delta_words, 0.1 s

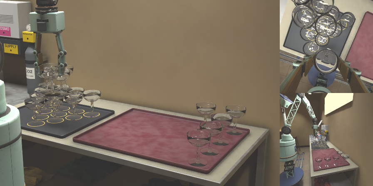R -369 422 1860, 2 100 -1, 96 -2 -29, 81. Base. Camera 1459, 0 27 96, 100 -1 0

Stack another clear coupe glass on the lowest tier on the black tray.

R left 37 up 2 away 43 tipaway 1 cw 2 tipleft 1 close 10 B500500500
